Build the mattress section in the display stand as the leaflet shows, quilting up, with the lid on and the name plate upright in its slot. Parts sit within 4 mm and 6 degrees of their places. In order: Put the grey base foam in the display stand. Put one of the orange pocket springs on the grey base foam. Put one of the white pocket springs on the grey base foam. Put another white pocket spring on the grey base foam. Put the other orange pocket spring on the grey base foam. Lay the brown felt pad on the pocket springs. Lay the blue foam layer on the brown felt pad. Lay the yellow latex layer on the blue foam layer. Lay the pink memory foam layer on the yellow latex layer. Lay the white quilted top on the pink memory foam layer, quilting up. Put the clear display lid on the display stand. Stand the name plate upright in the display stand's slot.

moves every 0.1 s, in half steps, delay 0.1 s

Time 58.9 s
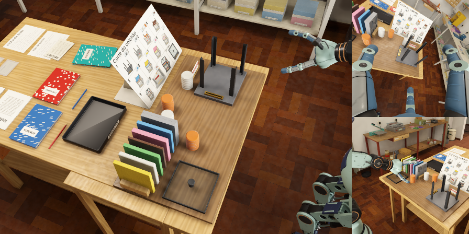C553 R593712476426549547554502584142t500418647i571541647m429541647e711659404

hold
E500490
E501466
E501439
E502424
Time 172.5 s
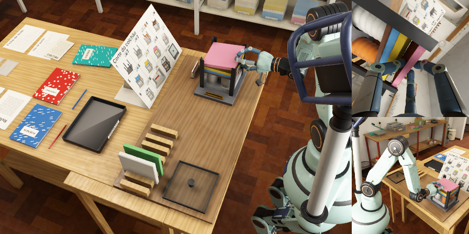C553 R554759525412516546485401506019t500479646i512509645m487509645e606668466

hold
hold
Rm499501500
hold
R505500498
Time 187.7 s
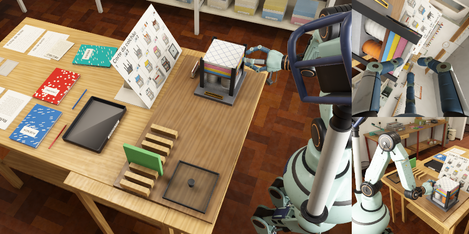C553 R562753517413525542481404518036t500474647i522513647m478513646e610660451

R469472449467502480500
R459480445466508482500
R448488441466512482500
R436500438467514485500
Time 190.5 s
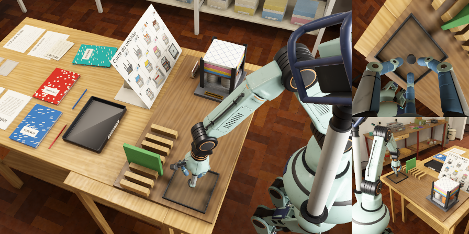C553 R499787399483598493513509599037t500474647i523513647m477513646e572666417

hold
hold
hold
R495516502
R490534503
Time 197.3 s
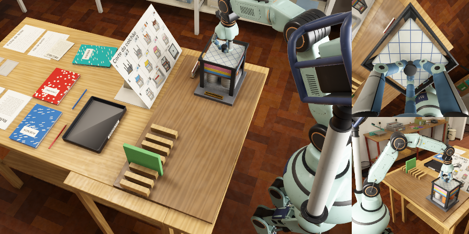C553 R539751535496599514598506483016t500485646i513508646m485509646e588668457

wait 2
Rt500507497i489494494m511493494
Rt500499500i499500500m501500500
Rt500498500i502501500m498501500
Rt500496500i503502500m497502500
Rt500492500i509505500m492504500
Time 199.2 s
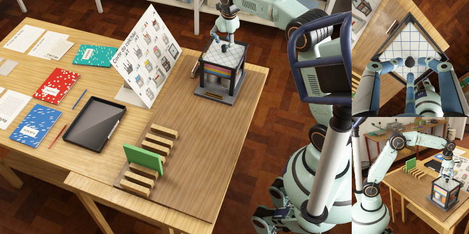C553 R539742535496599514598506483038t500474646i523514646m477514647e589667455

R494496504500490500500t500504500i496498500m504497500
R487492506499478497500
R478492506500470496500t500504500i496498500m504497500
R473494509500466494500t500500501i499499500m501499500
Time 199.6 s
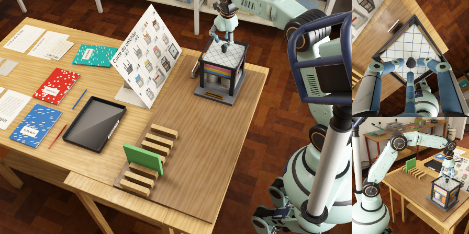C553 R537741536496599513600504494031t500477646i520512647m480511647e589668456

R472496511500464494500t500507498i491494496m510495496
R471496512500464494500t500502500i498498500m502499500
R471500512500462496500t500509496i489494495m511494495
R469502514500462496500t500498501i502502501m498501501
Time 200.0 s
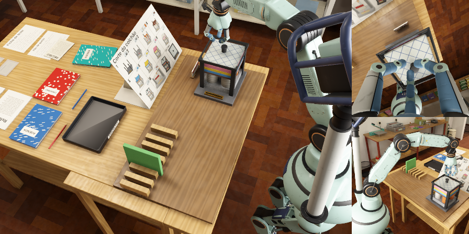C553 R531740538498599513598500520020t500481646i515509645m485509645e584672460

R469504514502464494500t500498501i502502501m497502501
R470508512502464494500i505503503
R471510512500464496500
R473510513500464496500
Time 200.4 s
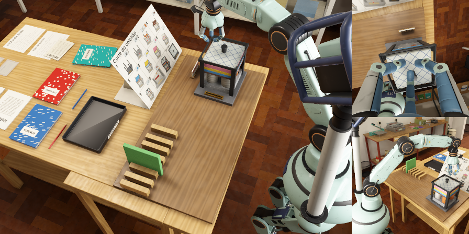C553 R524741541499599513588495547023t500480646i516510646m484510646e580677464

R473512513500464494500
R471512512500462494500
R474512511500464494500
R476514512500464496500
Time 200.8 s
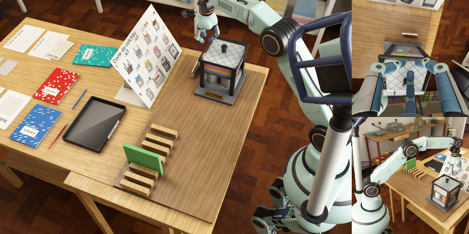C553 R519744544500599512572492569024t500480646i517510646m483510646e575684469

R476516512500464496500
R476518512500464494500
R476520512500464494500
R476522512500464496500
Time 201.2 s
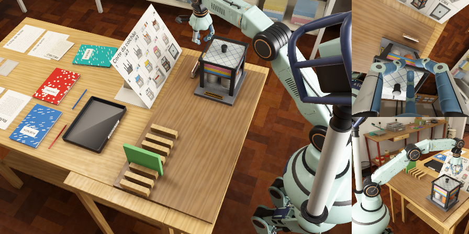C553 R513747546501599512550489586024t500480646i517510647m483510646e570691473

R477526510500462496500
R476528512500462494500
R476530512500464494500
R474534511500464496500
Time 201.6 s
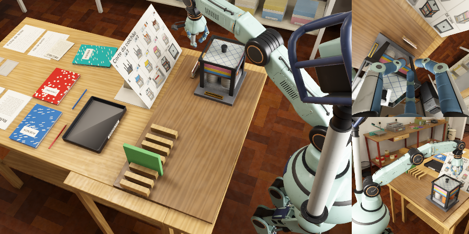C553 R508753549502599513524487596024t500480646i517510647m483510646e565701476

R475538509501464496500
R477540510501464496500
R477540508501464496500
R477542508501464496500
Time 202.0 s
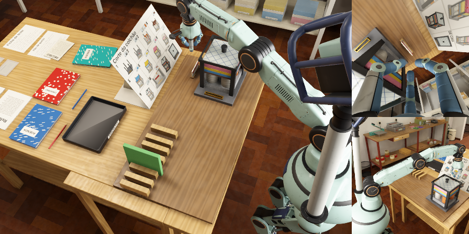C553 R503761551502599514496486599024t500480646i517510647m483510646e561712479

R478544506501462496500
R481544505500462494500
R486540503500464494500e489546506
R490538505500464496500e495522502
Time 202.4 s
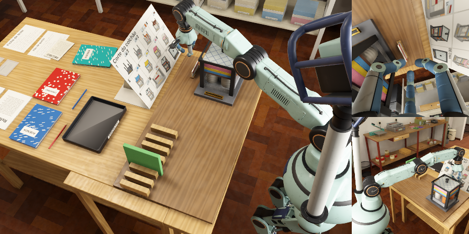C553 R499770552502599515468486594024t500480646i517510647m483510646e557723481

R496530505500464496500e497512501
R500528504498464493500
R503522503498464493500
R505518504497464492500
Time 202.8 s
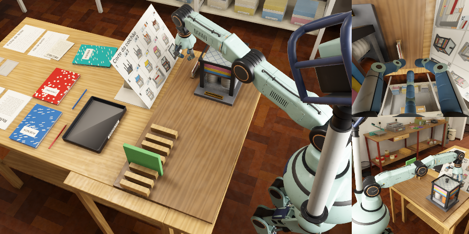C553 R498777553502599515443489582024t500480646i517510647m483510646e556728482

R512514503497464492500e503494503
R516512504495464491500e506486500
R518506503495466491500e508482501
R520510504495466491500e510478502
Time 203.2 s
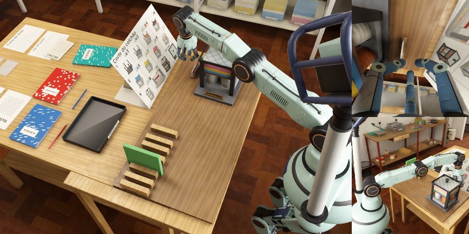C553 R501780553505599513423495563024t500480646i517510647m483510646e557728482

R523512501494466493500e511470500
R527514498494466493500
R520528497496476494500
R511540500497488497500
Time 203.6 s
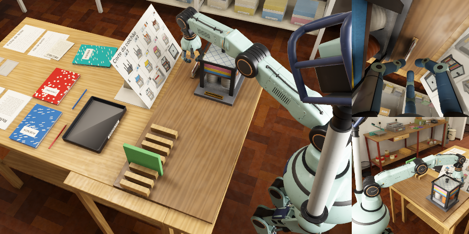C553 R505782554507599511411501545024t500480646i517510647m483510646e559722482

R504532501498496499500
R502512501
R500500500500500500500
hold
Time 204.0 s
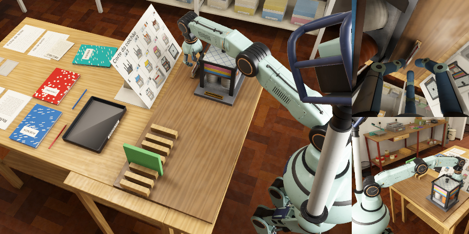C553 R507788554508599510408503539024t500480646i517510647m483510646e560721483

hold
R500500500
hold
R500502500
R497516503
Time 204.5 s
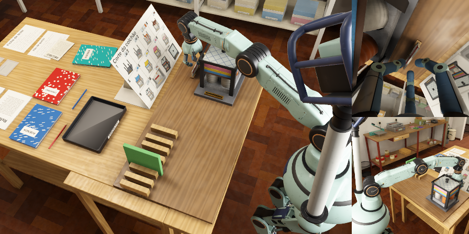C553 R507788554508599510408503539024t500480646i517510647m483510646e559722483

R495530507500502500500
R496538505
R497536503
R500530500
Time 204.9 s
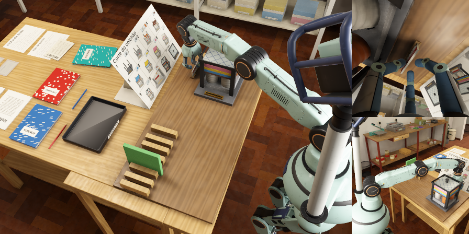C553 R506794554508599510408504540024t500480646i517510647m483510646e559727484

R500520500
R500512500
hold
R500500500
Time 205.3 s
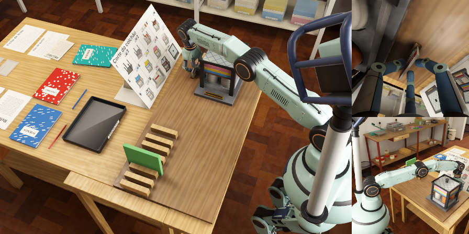C553 R506798554508599510408504540024t500480646i517510647m483510646e558729484

hold
Rt500504500i496497500m503498500
hold
Rt500504500i496497500
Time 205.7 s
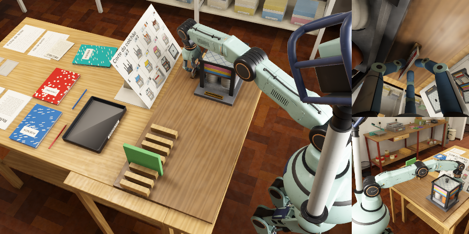C553 R506798554508599510408503540021t500482646i516509647m484509646e558728484

Rt500504500i495497500m503498500
Rt500504500m503498500
Rt500504500i495498500m503498500
Rt500499500i495497500m504498500
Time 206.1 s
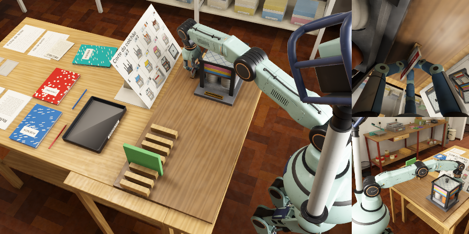C553 R506798554508599510408503540011t500486647i511506647m487507646e558728484

Rt500499500i495497500
Ri495497500m504498501
Ri500500499m504498500
Rm504498500
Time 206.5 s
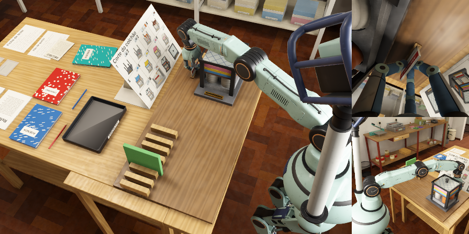C553 R506798554508599510408503540006t500485647i506504648m491505647e558728484

Rm505497500
Rt500505498i492495497m506497497
Rt500510495i486491492m511493492
R500496500t500514493i481489488m515491488
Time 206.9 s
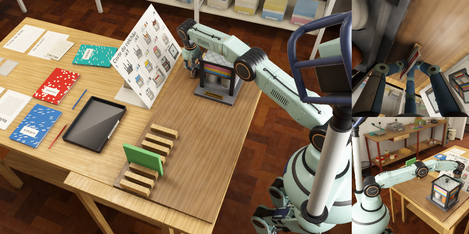C553 R506798554508599510408503540004t500486647i507504647m494504647e558728484

R498470499
R495444496502504501500
R483444478506518502500
R470460462507530503500
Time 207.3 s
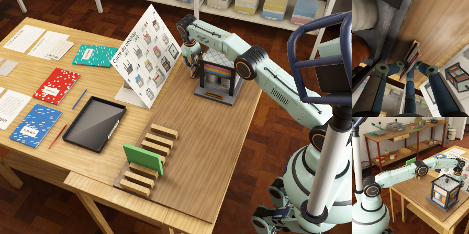C553 R505792554508599510409503541001t500487646i505503646m494503646e559726483

R465478452510536502500
R469488449510536502500
R471488441509536504500
R476488437509536506500
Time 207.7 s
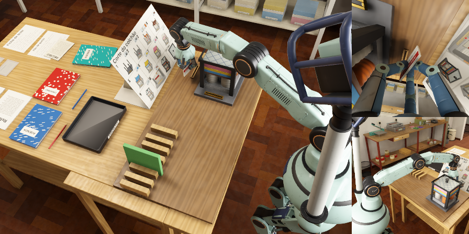C553 R498786543509598515424497565001t500487646i505503646m494503646e556715476

R483490435509536504500
R488490433511538504500
R492490432511538504500
R497490437509536506500
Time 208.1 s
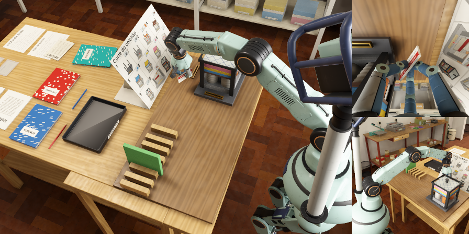C553 R494784529510597520445488583001t500487646i505503646m494503646e555703467

R504490441509536506500
R510492446510536506500
R519494452510536506500
R529494460510536506500
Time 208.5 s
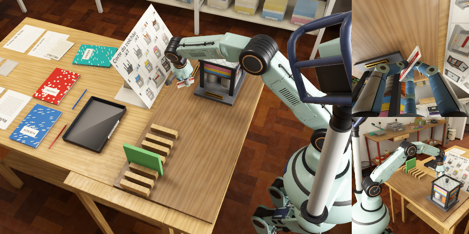C553 R496782517511596525469480593001t500487646i505503646m494503646e557692458

R538494468510536506500
R549494474510536508500
R555494481508536507500
R562494486508538507500
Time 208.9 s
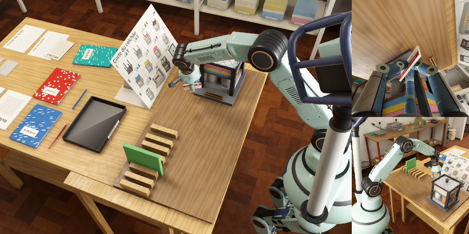C553 R505781510513595529496471596001t500487646i505503646m494503646e562683453

R565496489508538507500
R566498490510536508500
R565506489510536508500
R562516490508534507500
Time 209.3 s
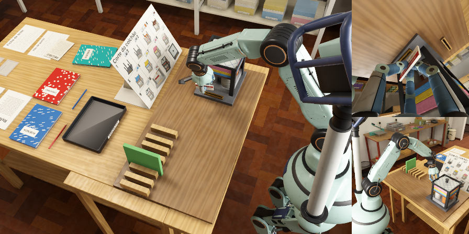C553 R517780508515594531521467592001t500487646i505503646m494503646e570675449

R543532500505522504500
R523542507501512503500
R509534506500504500500
R503514503
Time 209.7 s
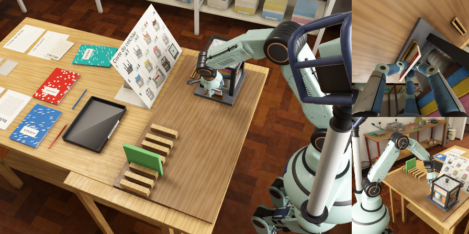C553 R527787508516593532539465585001t500487646i505503646m494503646e572674450

hold
R500500500
hold
hold
R502508501503498503500
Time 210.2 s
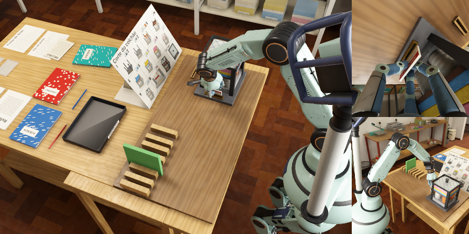C553 R527788508517593532539464585001t500487646i505503646m494503646e572674450

R504514500505496509500
R504514500
R503510499
R501506496
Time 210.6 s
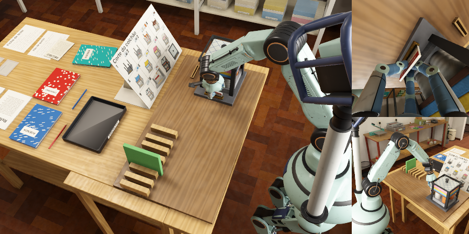C553 R528791508512593534539464585001t500487646i505503646m494503646e572674450

R502502494
R502502494
R498502495499502497500
R496504500496504494500
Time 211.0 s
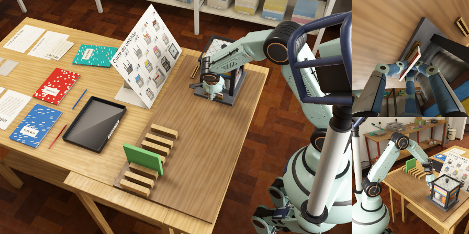C553 R528792507513593534538464585001t500487646i505503646m494503646e572674450

R496506505493504491500
R497506507493502491500
R497504507492502493500
R501504509495502496500
